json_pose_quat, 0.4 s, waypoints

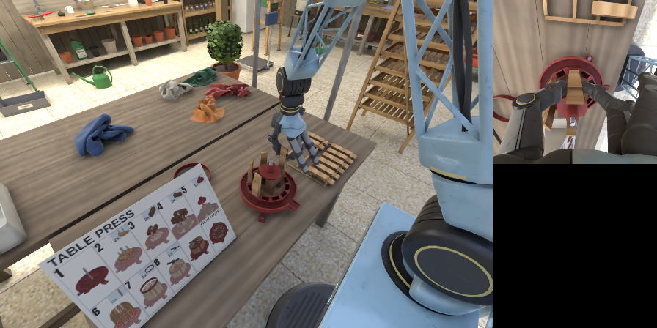R 520 -214 183, -5 0 -100, -100 3 5, 23, tips 0 -24 176, 30 114 165, 0 22 178, -30 112 168. Camera 219 372 744, 46 -55 -70, -76 -65 2
{"arm": {"position": [0.520, -0.214, 0.183], "rotation": [0.017, 0.695, -0.719, -0.016], "gripper": 0.023, "thumb": [0.000, -0.024, 0.176], "index": [0.030, 0.114, 0.165], "middle": [0.000, 0.022, 0.178], "ring": [-0.030, 0.112, 0.168]}}

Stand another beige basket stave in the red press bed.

{"arm": {"position": [0.519, -0.212, 0.181], "rotation": [0.014, 0.695, -0.719, -0.013], "gripper": 0.008, "thumb": [0.000, -0.020, 0.175], "index": [0.030, 0.101, 0.173], "middle": [0.000, 0.013, 0.175], "ring": [-0.030, 0.104, 0.172]}}
